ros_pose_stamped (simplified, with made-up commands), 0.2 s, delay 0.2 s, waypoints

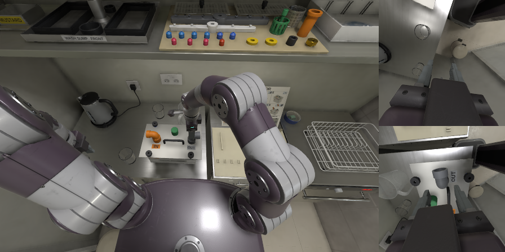R 406 6 270, 0 0 -100, -99 -10 0, 60. L 216 402 362, 1 0 -100, -99 -16 -1, 44. Base. Camera 12 3 904, 56 2 -83, 3 -100 0
right_pose: {position: {x: 0.4057, y: 0.0062, z: 0.2699}, orientation: {x: 0.743, y: -0.670, z: 0.003, w: 0.001}}
right_gripper: {position: 0.0598}
left_pose: {position: {x: 0.2161, y: 0.4019, z: 0.3615}, orientation: {x: -0.761, y: 0.649, z: -0.004, w: 0.003}}
left_gripper: {position: 0.0439}
base: {forward: 0.0000, left: 0.0000, turn_left: 0.000}

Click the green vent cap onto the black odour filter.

right_pose: {position: {x: 0.4034, y: 0.0022, z: 0.2039}, orientation: {x: 0.728, y: -0.686, z: 0.003, w: 0.001}}
left_pose: {position: {x: 0.2173, y: 0.4018, z: 0.3613}, orientation: {x: -0.763, y: 0.646, z: -0.001, w: -0.001}}
base: {forward: 0.0000, left: -0.0001, turn_left: 0.000}
